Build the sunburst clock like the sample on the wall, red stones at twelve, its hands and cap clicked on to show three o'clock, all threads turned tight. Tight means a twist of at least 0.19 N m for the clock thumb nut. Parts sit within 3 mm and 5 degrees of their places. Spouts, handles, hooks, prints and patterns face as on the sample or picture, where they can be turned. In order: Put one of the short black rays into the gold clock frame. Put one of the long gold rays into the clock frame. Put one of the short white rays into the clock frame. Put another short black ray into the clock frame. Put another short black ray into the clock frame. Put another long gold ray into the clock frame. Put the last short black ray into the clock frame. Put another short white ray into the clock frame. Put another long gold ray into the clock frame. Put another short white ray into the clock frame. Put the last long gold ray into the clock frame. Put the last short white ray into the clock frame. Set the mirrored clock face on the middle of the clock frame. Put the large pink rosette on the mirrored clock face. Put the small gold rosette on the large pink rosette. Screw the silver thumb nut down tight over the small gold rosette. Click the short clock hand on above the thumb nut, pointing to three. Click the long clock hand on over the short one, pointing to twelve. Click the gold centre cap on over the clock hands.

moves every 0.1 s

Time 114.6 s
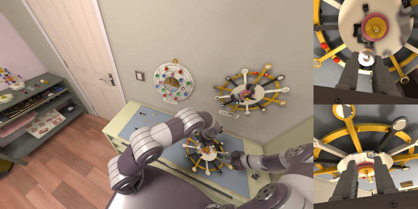C545 R610683310458583538433500426030e605574271 L582677329500600500510500401025e530577307

B500471500
hold
hold
hold
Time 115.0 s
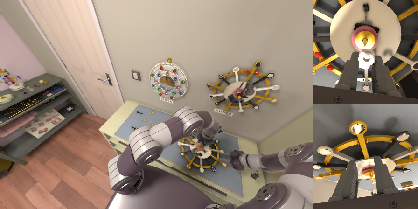C545 R609683311458582538433500426030e607573270 L580677330500600500510500401025e531577306

R498499499
hold
hold
hold
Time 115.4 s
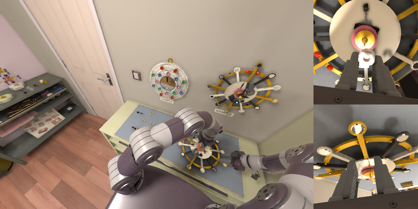C545 R610683310458582538433500426030e607574270 L581677330500600500510500401025e531577306

hold
hold
hold
R498504501 L505504502
